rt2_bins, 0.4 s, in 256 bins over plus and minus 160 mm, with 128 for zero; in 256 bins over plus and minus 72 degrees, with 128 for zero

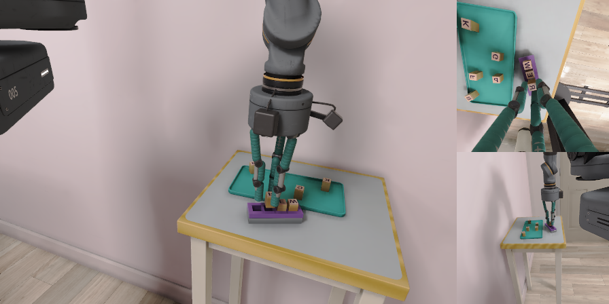R 519 1 57, 0 0 -100, 29 -96 0, 21. Base. Camera 311 -416 361, 26 86 -43, 96 -27 4

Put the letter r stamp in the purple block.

0 128 128 119 128 128 128 232 128 128 128
